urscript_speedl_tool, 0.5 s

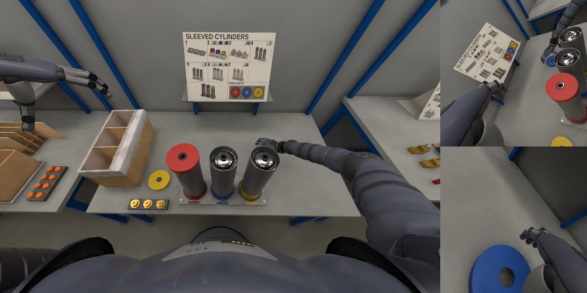R 276 771 488, -1 100 2, -50 -2 87, 96, tips 15 -32 111, 21 125 112, 4 126 113, -12 125 109, -30 121 88. L -331 229 257, 0 100 0, -71 0 -71, 96, tips 15 32 111, 21 -124 111, 4 -125 113, -13 -126 109, -30 -121 88. Base. Head 0 55. Camera 1506, 0 82 57, 100 0 0

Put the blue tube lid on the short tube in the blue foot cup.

speedl(in_tool([0.001, -0.002, 0.040, -0.01, -0.01, 0.00]), a=5) # right
rq_move(0) # right
set_thumb([0.000, 0.000, 0.000]) # right
set_index([0.000, 0.000, 0.000]) # right
set_middle([0.000, 0.000, 0.000]) # right
set_ring([0.000, 0.000, 0.000]) # right
set_little([0.000, 0.000, 0.000]) # right
speedl(in_tool([0.000, 0.000, 0.000, 0.00, 0.00, 0.00]), a=5) # left
rq_move(0) # left
set_thumb([0.000, 0.000, 0.000]) # left
set_index([0.000, 0.000, 0.000]) # left
set_middle([0.000, 0.000, 0.000]) # left
set_ring([0.000, 0.000, 0.000]) # left
set_little([0.000, 0.000, 0.000]) # left
set_base([0.000, 0.000, 0.000])
set_head([0.00, 0.00])
